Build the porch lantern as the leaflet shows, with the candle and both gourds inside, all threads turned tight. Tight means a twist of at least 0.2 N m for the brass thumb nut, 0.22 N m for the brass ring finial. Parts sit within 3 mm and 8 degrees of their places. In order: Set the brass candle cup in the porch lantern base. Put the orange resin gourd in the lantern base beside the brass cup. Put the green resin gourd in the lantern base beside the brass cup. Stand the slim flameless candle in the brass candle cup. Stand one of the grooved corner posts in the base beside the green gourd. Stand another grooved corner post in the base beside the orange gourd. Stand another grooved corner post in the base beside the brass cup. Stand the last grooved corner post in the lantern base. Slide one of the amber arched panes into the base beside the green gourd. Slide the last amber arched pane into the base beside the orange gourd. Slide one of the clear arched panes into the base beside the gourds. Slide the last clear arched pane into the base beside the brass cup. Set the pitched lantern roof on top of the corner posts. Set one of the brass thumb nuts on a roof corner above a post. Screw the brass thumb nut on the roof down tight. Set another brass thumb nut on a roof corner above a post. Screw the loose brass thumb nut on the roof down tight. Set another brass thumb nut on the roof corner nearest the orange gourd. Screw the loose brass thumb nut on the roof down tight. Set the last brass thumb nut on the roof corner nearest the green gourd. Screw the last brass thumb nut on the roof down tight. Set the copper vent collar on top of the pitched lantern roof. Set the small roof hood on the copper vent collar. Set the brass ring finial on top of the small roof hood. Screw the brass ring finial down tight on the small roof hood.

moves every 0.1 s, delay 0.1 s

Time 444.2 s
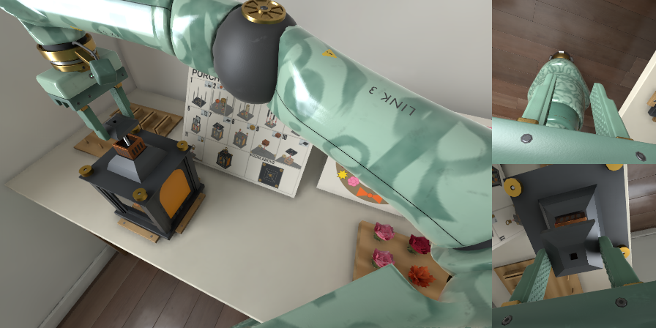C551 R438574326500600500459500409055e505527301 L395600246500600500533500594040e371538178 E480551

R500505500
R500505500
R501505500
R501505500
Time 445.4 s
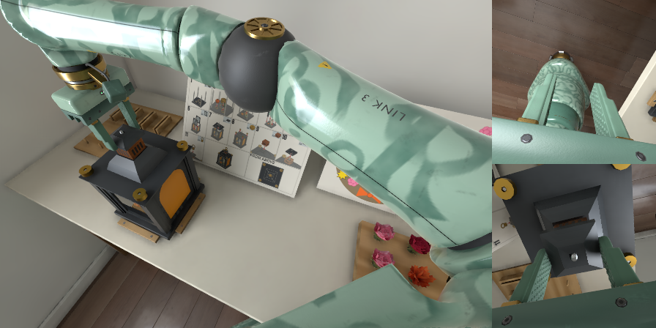C551 R438582326500600500459500409055e506531302 L395600246500600500533500594040e371538178 E480551

R500506499
R501504499
R501502500
hold
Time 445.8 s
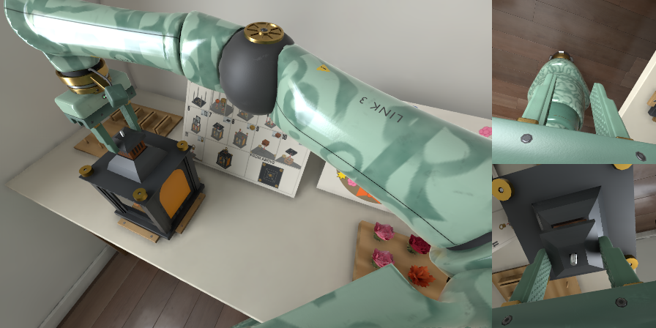C551 R438584326500600500459500409055e506532303 L395600246500600500533500594040e371538178 E480551

R500502500500500500500
hold
hold
R500500500
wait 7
R500500500500500500513
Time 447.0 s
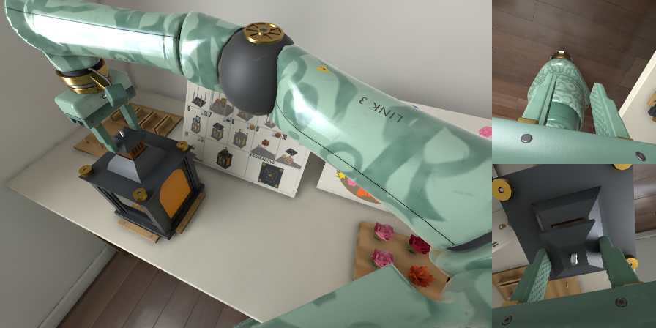C551 R438584326500600500459500409055e506532302 L395600246500600500533500594040e371538178 E480551

hold
hold
hold
R501498499
R501493500
